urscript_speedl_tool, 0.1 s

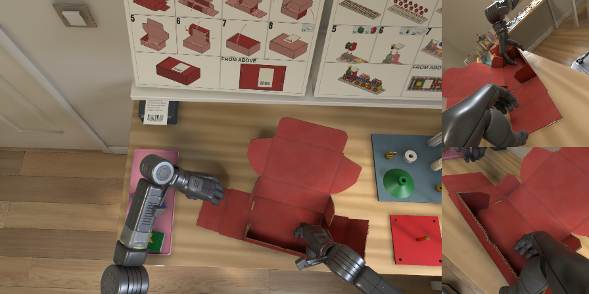R 237 1137 78, -15 96 -24, -15 22 96, 71, tips 16 1 124, 21 89 126, 4 85 124, -13 82 121, -27 86 109. L -54 1088 217, 9 100 -2, -98 9 20, 45, tips 15 -17 124, 21 -76 125, 4 -77 126, -12 -77 122, -27 -79 109. Base. Camera 1163, -1 94 33, 100 1 0

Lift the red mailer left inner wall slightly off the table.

speedl(in_tool([0.000, 0.000, 0.000, 0.00, 0.00, 0.00]), a=5) # right
rq_move(67) # right
set_thumb([0.000, 0.000, 0.000]) # right
set_index([0.000, 0.000, 0.000]) # right
set_middle([0.000, 0.000, 0.000]) # right
set_ring([0.000, 0.000, 0.000]) # right
set_little([0.000, 0.000, 0.000]) # right
speedl(in_tool([0.000, 0.000, 0.000, 0.00, 0.00, 0.00]), a=5) # left
rq_move(117) # left
set_thumb([-0.005, 0.080, 0.005]) # left
set_index([-0.020, -0.087, 0.005]) # left
set_middle([0.005, 0.115, -0.100]) # left
set_ring([0.000, 0.110, -0.060]) # left
set_little([0.011, 0.087, -0.015]) # left
set_base([0.000, 0.000, 0.00])
